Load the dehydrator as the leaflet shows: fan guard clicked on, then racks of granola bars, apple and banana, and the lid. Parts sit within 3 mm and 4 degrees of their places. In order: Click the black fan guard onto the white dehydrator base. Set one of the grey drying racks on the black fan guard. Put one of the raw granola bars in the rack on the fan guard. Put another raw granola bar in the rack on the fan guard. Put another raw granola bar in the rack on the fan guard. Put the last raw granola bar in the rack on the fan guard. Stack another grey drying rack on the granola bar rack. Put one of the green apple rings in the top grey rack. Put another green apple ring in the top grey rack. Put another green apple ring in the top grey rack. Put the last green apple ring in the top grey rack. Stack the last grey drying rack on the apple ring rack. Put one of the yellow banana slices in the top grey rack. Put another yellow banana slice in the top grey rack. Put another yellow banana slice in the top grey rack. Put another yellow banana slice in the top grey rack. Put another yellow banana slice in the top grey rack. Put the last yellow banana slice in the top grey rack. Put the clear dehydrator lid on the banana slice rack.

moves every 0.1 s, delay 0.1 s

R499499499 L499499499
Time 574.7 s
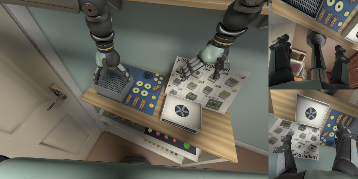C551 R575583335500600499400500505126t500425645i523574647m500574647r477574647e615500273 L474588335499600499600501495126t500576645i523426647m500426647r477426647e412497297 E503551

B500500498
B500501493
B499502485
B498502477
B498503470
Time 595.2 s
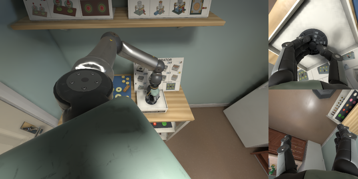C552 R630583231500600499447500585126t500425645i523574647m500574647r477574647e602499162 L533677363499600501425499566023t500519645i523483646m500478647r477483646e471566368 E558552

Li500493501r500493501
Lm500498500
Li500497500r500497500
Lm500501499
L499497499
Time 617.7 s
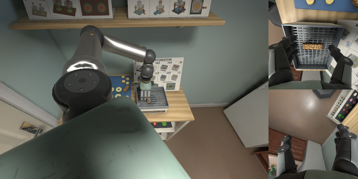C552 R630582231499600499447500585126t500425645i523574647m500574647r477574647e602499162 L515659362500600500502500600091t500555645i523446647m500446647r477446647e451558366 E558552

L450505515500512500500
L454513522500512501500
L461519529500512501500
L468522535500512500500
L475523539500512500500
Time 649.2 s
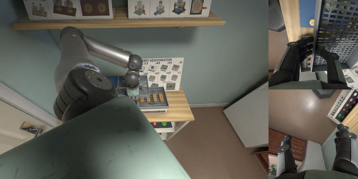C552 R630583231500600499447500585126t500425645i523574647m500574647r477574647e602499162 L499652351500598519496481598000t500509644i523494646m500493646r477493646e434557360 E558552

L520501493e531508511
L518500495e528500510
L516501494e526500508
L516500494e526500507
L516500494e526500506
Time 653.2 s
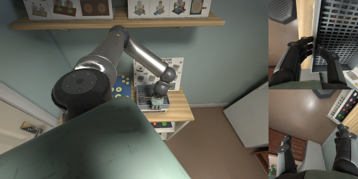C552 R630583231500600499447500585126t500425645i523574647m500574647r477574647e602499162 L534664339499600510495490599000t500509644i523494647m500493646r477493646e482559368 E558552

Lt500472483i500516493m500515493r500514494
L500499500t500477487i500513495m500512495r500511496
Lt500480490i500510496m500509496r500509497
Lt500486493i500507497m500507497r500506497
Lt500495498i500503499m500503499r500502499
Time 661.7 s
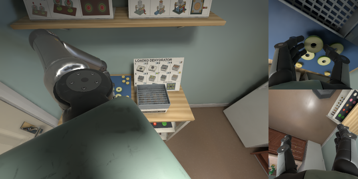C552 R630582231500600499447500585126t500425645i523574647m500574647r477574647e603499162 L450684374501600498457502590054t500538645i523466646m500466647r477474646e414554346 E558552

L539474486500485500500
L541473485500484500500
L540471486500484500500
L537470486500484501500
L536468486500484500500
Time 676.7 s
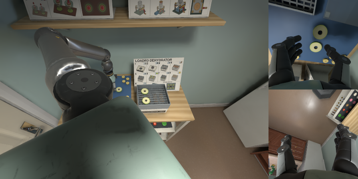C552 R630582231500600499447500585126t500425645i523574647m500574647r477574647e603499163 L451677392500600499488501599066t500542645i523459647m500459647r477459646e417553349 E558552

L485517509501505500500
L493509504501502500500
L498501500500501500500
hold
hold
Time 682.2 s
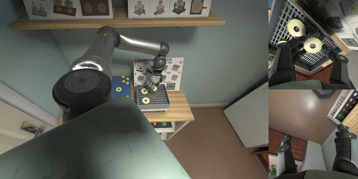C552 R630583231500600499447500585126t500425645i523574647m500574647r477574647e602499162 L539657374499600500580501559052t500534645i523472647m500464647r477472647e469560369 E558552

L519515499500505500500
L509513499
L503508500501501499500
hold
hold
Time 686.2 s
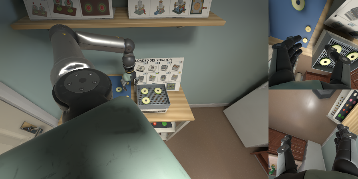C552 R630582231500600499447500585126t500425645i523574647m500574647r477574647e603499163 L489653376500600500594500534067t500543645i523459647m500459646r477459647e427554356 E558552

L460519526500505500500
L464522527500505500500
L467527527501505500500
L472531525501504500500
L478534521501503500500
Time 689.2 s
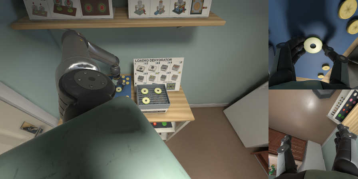C552 R630582231500600499447500585126t500425645i523574647m500574647r477574647e603499162 L463691397499600500598501522052t500535645i523470647m500465647r477470647e434560359 E558552

L500495499
L501484498t500497500
L502473495t500498500
L509464489
L517460482
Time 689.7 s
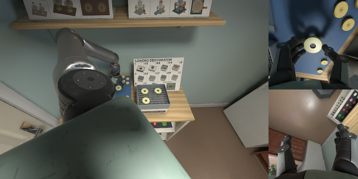C552 R630582231500600499447500585126t500425645i523574647m500574647r477574647e603499162 L464682395499600500598501522052t500535645i523470647m500465647r477470647e430557357 E558552

L524461476
Re501500501 L528465473e492499495
L531468473
L534469473
L535471472
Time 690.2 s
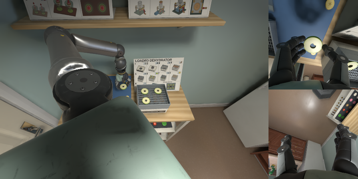C552 R630583231500600499447500585126t500425645i523574647m500574647r477574647e603499163 L479663383499600500598501522052t500535645i523470647m500465647r477470647e423554353 E558552

L537473473
L539476473
L541479473
L543484474
L544491476
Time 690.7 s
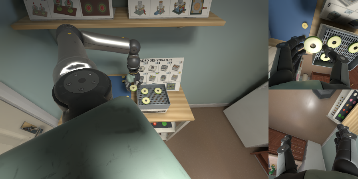C552 R630582231500600499447500585126t500425645i523574647m500574647r477574647e603499163 L500650369499600501598501522052t500535645i523470647m500465647r477470647e432554359 E558552

L547498476
L547503478499500499500e549502516
L547507480e550504512
L547509482e553507509
L545513483e552509506
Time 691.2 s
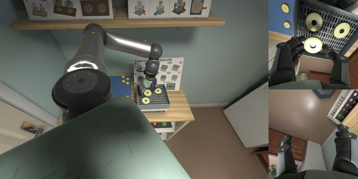C552 R630583231500600499447500585126t500425645i523574647m500574647r477574647e602499162 L526652358499600500598501522052t500535645i523470647m500465647r477470647e456557367 E558552

L544515486e550509502
L537517490
L528518492
L516518495
L507514498501500499500
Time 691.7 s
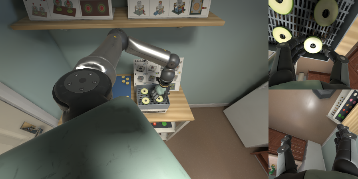C552 R630583231500600499447500585126t500425645i523574647m500574647r477574647e602499162 L546661353499600500598501522052t500535645i523470647m500465647r477470647e479562368 E558552

L502508499
hold
hold
hold
L499500499t500498500m500503500
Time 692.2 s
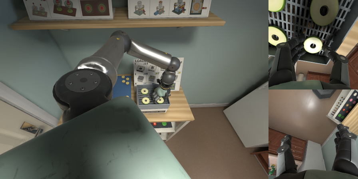C552 R630583231500600499447500585126t500425645i523574647m500574647r477574647e602499162 L547664352499600500598500522052t500535645i523470647m500465647r477470647e483564368 E558552

L499501499t500499500m500501500
Lt500501500m500499500
Li500499500r500499500
Lt500501500i500498500m500499500r500498500
Lt500501500m500498500
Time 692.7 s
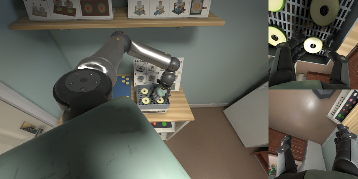C552 R630583231500600499447500585126t500425645i523574647m500574647r477574647e602499162 L547665352499600500598500522054t500536645i523470647m500464647r477470647e482564368 E558552

Lt500504500i500496500m500496500r500496500
Lt500506500i500492500m500493500r500492500
Lt500505500m500492500
Lt500502500
Lt500501500m500496499
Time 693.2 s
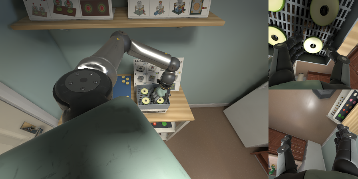C552 R630583231500600499447500585126t500425645i523574647m500574647r477574647e602499162 L547665352499600500598501522065t500541645i523462647m500458647r477462647e482564368 E558552

L499497499
L496487500m500501500
L490477502500499500500m500504500
L477473506500494500500m500505500e477479504
L463474510500490500500e465479503
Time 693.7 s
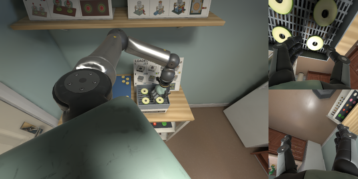C552 R630583231499600499447500585126t500425645i523574647m500574647r477574647e602499162 L544658353500600500597500523066t500541645i523461647m500458646r477461647e479562368 E558552

L454481511500488500500
L451489511500487500500
L450494510500486500500
L450497508500486500500t500498500i500502500m500502500r500502500
L450500506499486501500t500495500i500505500m500505500r500505500
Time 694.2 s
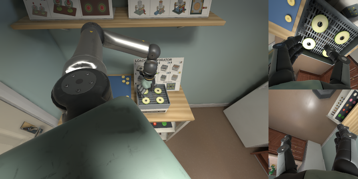C552 R630582231500600499447500585126t500425645i523574647m500574647r477574647e602499162 L519650359500600501589500547063t500541645i523461647m500460646r477461647e454555367 E558552

L450502505499486501500t500491500i500509500m500508500r500509500
L449504503500486500500t500489500i500511500m500510500r500511500
L449505501500486500500t500488500i500511500m500511500r500511500
L448506500500486500500t500488500i500512500m500512500r500512500
L449506499500486500500t500487500i500512500m500512500r500512500e459496470
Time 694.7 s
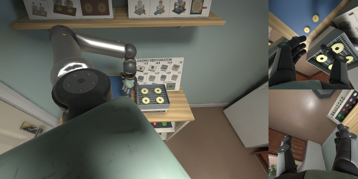C552 R630582231500600499447500585126t500425645i523574647m500574647r477574647e603499162 L491653361500600500573500569039t500529645i523474647m500472646r477474647e426554356 E558552

L449507497500486500500t500494500i500505500m500510500r500505500e461497469
L450508495500486500500t500494500i500505500m500505500r500505500e464496467
L450509493500486500500t500498499i500502499m500500499r500502499e468495466
L451510491501486500500t500494498i500504499m500501499r500504499e470495463
L449511489500486501500t500498500i500501500m500500501r500501500e474496464
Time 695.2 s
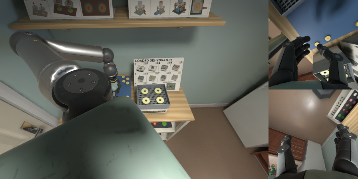C552 R630582231500600499447500585126t500425645i523574647m500574647r477574647e603499163 L464658359500600499552500586019t500519645i523483646m500482646r477483646e406552337 E558552

L451511488500487500500t500495499i500502500m500502500r500502500e477494463
L451512487500486500500t500493498i500503499m500504499r500503499e479494462
L452512486500486500500t500501500i500499500m500501500r500499500e483494465
L452512484500486500500t500503501i500499500r500499500e485495464
L453513482500487500500r500498501
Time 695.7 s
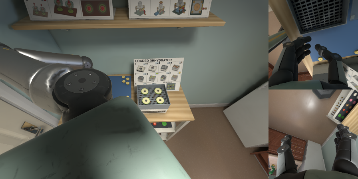C552 R630583231500600499447500585126t500425645i523574647m500574647r477574647e603499163 L440664353500600499529501596011t500514643i523486646m500485646r477486646e393549316 E558552

L454514481500487500500e493487476
L455514481500487501500e499475491
L459514481500488501500e502476499
L464514483501490500500e503482502
L472513486501493500500e503490504
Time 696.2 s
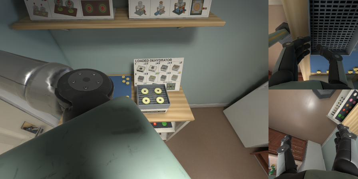C552 R630583231500600499447500585126t500425645i523574647m500574647r477574647e603499163 L414673343500600499503501600016t500517645i523484646m500484646r477484647e391541306 E558552

L480511489500496500500e501498502
L490506493500498500500
L496501497
hold
hold
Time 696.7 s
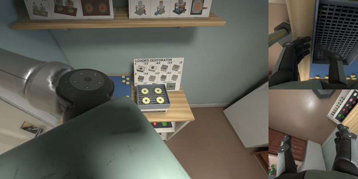C552 R630582231500600499447500585126t500425645i523574647m500574647r477574647e603499163 L407677339500600499497501600016t500517645i523484646m500484646r477484647e391539307 E558552

L502504500
L503510501
L501515500
L499517499
L500516499
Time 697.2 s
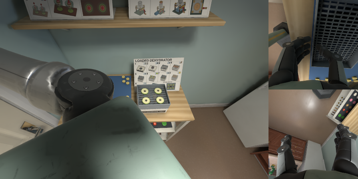C552 R630583231500600499447500585126t500425645i523574647m500574647r477574647e603499163 L407682339500600499497501600016t500517645i523484646m500484646r477484647e391542309 E558552

L499513499
L500507499
hold
hold
Lt500499500i500500501m500501500r500502500
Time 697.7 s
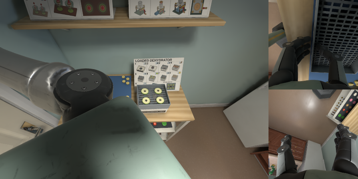C552 R630583231500600499447500585126t500425645i523574647m500574647r477574647e603499163 L407687339500600499497501600016t500517645i523484646m500484646r477484647e392546312 E558552

Lt500495500i500504501m500505500r500505500
Lr500505500
Lt500495500i500506500m500505500r500506500
Lt500495500i500506500m500505500r500506500
Lt500495500i500506500m500505500r500506500
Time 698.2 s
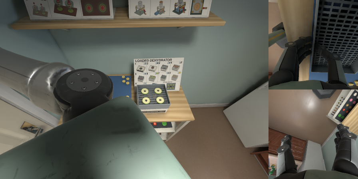C552 R630583231500600499447500585126t500425645i523574647m500574647r477574647e603499163 L407687339500600499497501600007t500513645i523488647m500488647r477489647e392546312 E558552

Lt500495500i500506499m500505500r500503499
Lt500499500i500502499m500501500r500502499
Lt500487493i500508496m500506496r500508496
Lt500475485i500514493m500513493r500515493
Lt500468477i500519490m500518491r500520490
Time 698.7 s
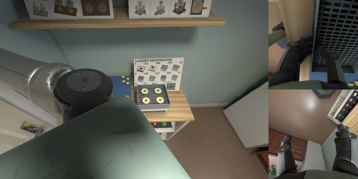C552 R630583231500600499447500585126t500425645i523574647m500574647r477574647e603499163 L407687339500600499497501600000t500510645i523492647m500492647r477492647e392546312 E558552

Lt500469478
hold
Lt500470479
hold
L499498498
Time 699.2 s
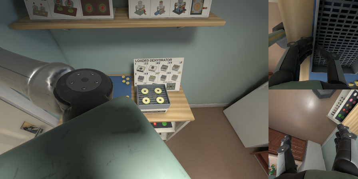C552 R630583231500600499447500585126t500425645i523574647m500574647r477574647e603499163 L407687339500600499497501600000t500508644i523493646m500493646r477493646e392546312 E558552

L499494498
L500490498501500500500e498494493
L499486498505500500500e495491482
L499483498510500500500e494487475
L499480496513500500500e495481473
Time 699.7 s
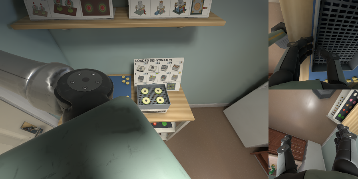C552 R630582231500600499447500585126t500425645i523574647m500574647r477574647e603499163 L407683339500600503497497600000t500508644i523493646m500493646r477493646e391544308 E558552

L501478497513500500500e499478482
L509479502509500500500e506477504
L520481509e512477524
L534482514e514482530
L544482516
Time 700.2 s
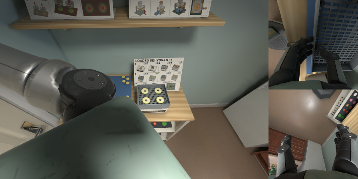C552 R630583231500600499447500585126t500425645i523574647m500574647r477574647e604499164 L413672342500598518497482598000t500508644i523493646m500493646r477493646e393532307 E558552

L547481515
L547480513
L548479511e508502518
L548478510e508505518
L549477509501499500500
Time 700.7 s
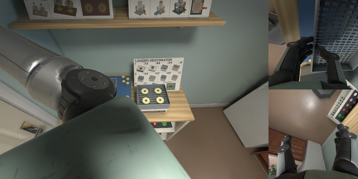C552 R630582231500600499447500585126t500425645i523574647m500574647r477574647e603499163 L439661350500598518497482598000t500508644i523493646m500493646r477493646e398528319 E558552

L550478507
L551480505
L551482503
L551484500
L552486497
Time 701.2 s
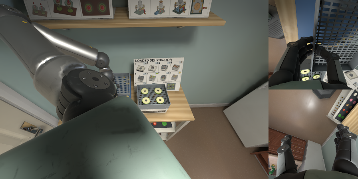C552 R630582231500600499447500585126t500425645i523574647m500574647r477574647e603499163 L467650354499598518497482598000t500508644i523493646m500493646r477493646e407533335 E558552

L552491495
L550495494
L538497495501499500500
L525498495
L518498494
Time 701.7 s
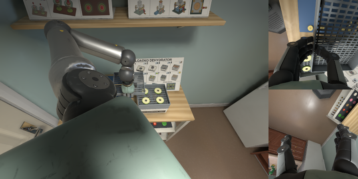C552 R630582231500600499447500585126t500425645i523574647m500574647r477574647e602499163 L490647353499598519497481598000t500508644i523493646m500493646r477493646e425550355 E558552

L516498494
L516499495
Re501500502 L517500496e522507510
L517500495e523501511
L516498496
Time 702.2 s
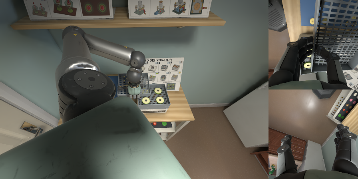C552 R630583231500600499447500585126t500425645i523574647m500574647r477574647e603499163 L500648351499598519496481598000t500509644i523493646m500493646r477493646e436557361 E558552

L513498496e521500509
Re498503502 L511499495501500500500e520495508
L513498495e522494508
L512498495e521496507
L512499495e520496507
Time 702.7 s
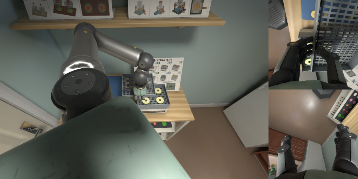C552 R630582231500600499447500585126t500425645i523574647m500574647r477574647e602499162 L508648349499598520496480598000t500509644i523493646m500493646r477493646e447555365 E558552

L519499493e530494508
Re501500503 L534500487e552489509
Re501500503 L545501483e569483507
L544502482e569480501
L536503483e557483496
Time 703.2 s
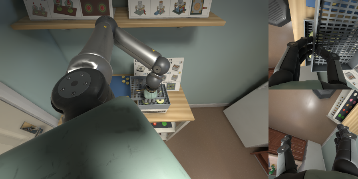C552 R630583231500600499447501585126t500425645i523574647m500574647r477574647e602499162 L525649343499598520496480598000t500509644i523493646m500493646r477493646e470550369 E558552

L524504487e539493495
L513503491e524500496
L505501495
hold
hold
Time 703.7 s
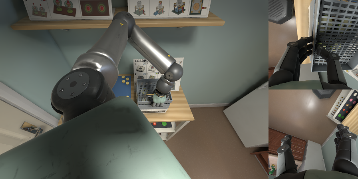C552 R630583231500600499447500585126t500425645i523574647m500574647r477574647e602499162 L535651339499598520496480598000t500509644i523493646m500493646r477493646e488546368 E558552

L499499500
L499500500499500500500
L498504502495499499500
L497506503494499499500
L497507502496500499500
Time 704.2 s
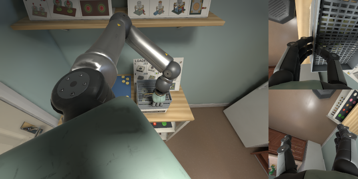C552 R630583231499600499447500585126t500425645i523574647m500574647r477574647e602499163 L534652340499599514495486599000t500509644i523493646m500493646r477493646e485547368 E558552

L499505500
L501503499500500500500
L501501499
L501500499500500500500
L500500499
